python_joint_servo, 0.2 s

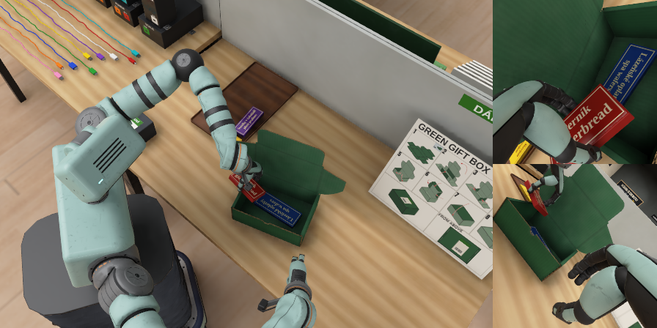R joints 59 95 -49 108 145 -48 -36, 501 -278 164, 12 22 -97, 48 84 26, 36, tips 13 15 104, 17 63 105, 4 64 105. L joints 116 43 -96 109 114 -95 144, 470 40 124, -26 -10 -96, -86 -42 27, 51, tips 12 -6 104, 17 -70 105, 3 -70 105. Torso joints 188. Base. Camera 275 -615 1356, 15 50 -85, 96 -29 -1
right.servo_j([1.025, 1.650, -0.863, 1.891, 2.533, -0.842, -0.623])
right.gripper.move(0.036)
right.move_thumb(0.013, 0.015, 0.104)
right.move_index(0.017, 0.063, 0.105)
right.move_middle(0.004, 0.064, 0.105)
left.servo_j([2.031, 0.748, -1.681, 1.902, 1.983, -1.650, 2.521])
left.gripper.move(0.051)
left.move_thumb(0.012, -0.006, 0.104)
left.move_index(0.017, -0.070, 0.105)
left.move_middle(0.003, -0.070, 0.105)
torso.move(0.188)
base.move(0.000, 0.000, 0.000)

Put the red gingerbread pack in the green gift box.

right.servo_j([1.024, 1.650, -0.863, 1.890, 2.535, -0.842, -0.625])
right.gripper.move(0.037)
right.move_thumb(0.013, 0.014, 0.104)
right.move_middle(0.004, 0.063, 0.104)
left.servo_j([2.045, 0.589, -1.697, 1.687, 1.974, -1.674, 2.537])
left.gripper.move(0.036)
left.move_thumb(0.013, -0.018, 0.104)
left.move_index(0.018, -0.061, 0.104)
left.move_middle(0.003, -0.066, 0.104)
